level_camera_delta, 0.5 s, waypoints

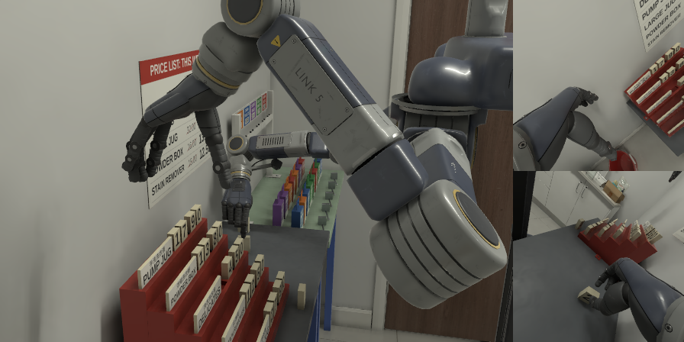R -34 550 1237, 0 99 -14, -5 -14 -99, 10, tips 15 29 124, 15 65 125, 7 44 74, -10 40 66, -22 39 60. L -93 199 628, 0 100 0, 92 0 -39, 96, tips 15 12 123, 21 -106 124, 4 -106 125, -13 -107 122, -28 -104 102. Base. Camera 610, 0 30 96, 100 0 0

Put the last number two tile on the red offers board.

R500516500500500500490t500508500i500494500m500500500r500500500l500500499 L500500500500500500500 B500500500
